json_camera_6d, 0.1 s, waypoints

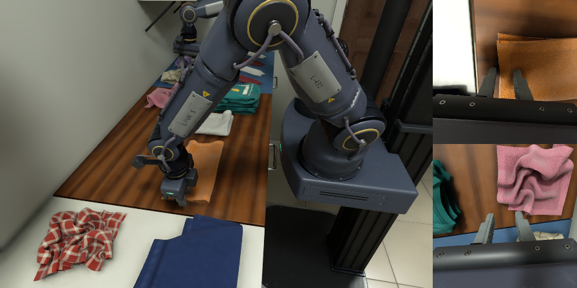R -123 -313 1115, -8 81 58, -98 -19 12, 34. L -85 140 700, 7 67 74, 19 -73 65, 28. Base. Camera 1349, -3 -80 -61
{"right": {"position": [-0.123, -0.313, 1.115], "rotation": [-0.205, 0.554, -0.807, -0.975, -0.187, 0.119], "gripper": 0.034}, "left": {"position": [-0.085, 0.140, 0.700], "rotation": [-0.979, -0.100, 0.179, 0.194, -0.735, 0.650], "gripper": 0.028}, "base": [0.000, 0.000, 0.000]}

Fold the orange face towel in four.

{"right": {"position": [-0.123, -0.314, 1.115], "rotation": [-0.198, 0.552, -0.810, -0.977, -0.176, 0.119], "gripper": 0.033}, "left": {"position": [-0.084, 0.141, 0.702], "rotation": [-0.978, -0.098, 0.182, 0.194, -0.739, 0.645], "gripper": 0.026}, "base": [-0.001, 0.000, 0.000]}
